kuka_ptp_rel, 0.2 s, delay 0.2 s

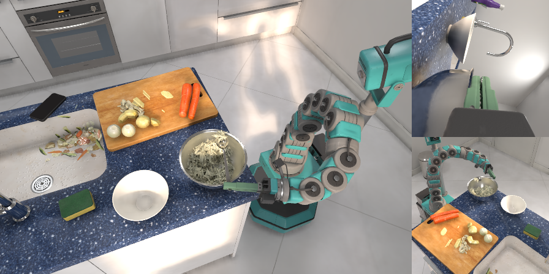R joints -60 2 -6 25 -81 27 7, 522 249 970, 91 -41 2, 6 18 98, 1. Torso joints 210. Camera 711 583 1695, -21 -57 -79, -94 35 0

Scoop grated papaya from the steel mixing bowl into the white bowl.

PTP_REL {A1 0.11, A2 0.02, A3 -0.01, A4 -0.01, A5 -0.03, A6 -0.04, A7 0.04}
GRIP(0.0)
